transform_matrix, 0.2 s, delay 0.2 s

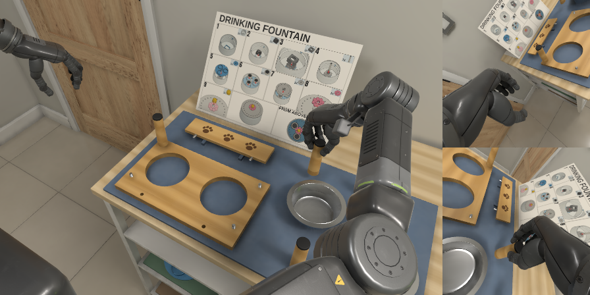R 642 -240 122, 0 -1 -100, 35 94 -1, 18, tips 16 29 124, 21 60 125, 4 63 126, -12 56 122, -28 58 110. L 441 351 215, -1 0 -100, -87 50 0, 46, tips 15 -16 124, 21 -77 125, 4 -78 125, -12 -78 122, -27 -80 109. Base. Camera 64 -334 681, 59 37 -71, 51 -86 -2
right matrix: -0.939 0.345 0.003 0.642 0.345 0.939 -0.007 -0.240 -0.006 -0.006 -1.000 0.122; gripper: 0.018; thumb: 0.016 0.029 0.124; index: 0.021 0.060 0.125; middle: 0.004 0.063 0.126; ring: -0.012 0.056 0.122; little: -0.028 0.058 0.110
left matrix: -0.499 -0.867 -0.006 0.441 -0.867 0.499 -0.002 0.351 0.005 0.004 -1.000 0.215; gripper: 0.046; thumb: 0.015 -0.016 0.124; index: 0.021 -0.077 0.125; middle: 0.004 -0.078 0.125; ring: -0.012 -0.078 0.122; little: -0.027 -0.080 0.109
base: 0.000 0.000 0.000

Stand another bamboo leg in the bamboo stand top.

right matrix: -0.939 0.344 0.003 0.621 0.344 0.939 -0.007 -0.205 -0.005 -0.006 -1.000 0.127; gripper: 0.003; thumb: 0.016 0.038 0.122; index: 0.021 0.056 0.124; middle: 0.004 0.057 0.123; little: -0.028 0.059 0.110
left matrix: -0.499 -0.867 -0.005 0.441 -0.867 0.499 -0.002 0.350 0.004 0.003 -1.000 0.215; index: 0.021 -0.078 0.126
